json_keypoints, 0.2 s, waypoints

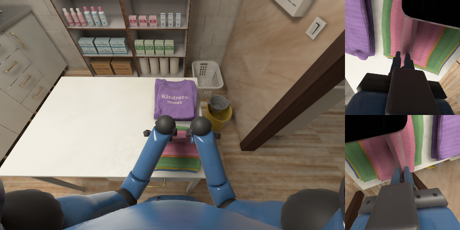R 440 -109 901, 28 -1 -96, 96 -4 28, 13. L 446 23 901, 28 -1 -96, -96 4 -28, 13. Base. Head 0 55. Camera 102 0 1582, 57 0 -82, 0 -100 0
{"right": {"points": [406.9, -107.9, 1016.0, 424.3, -108.5, 896.1, 456.1, -109.8, 905.3]}, "left": {"points": [412.7, 23.9, 1016.3, 429.7, 23.3, 896.4, 461.8, 22.0, 905.6]}, "base": [0.0, 0.0, 0.000], "head": [-0.002, 0.960]}

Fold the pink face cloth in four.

{"right": {"points": [407.0, -107.9, 1017.7, 424.5, -108.5, 897.9, 456.2, -109.8, 907.0]}, "left": {"points": [412.9, 23.8, 1017.1, 429.8, 23.2, 897.1, 462.0, 22.0, 906.3]}, "base": [-0.2, 0.0, 0.000]}
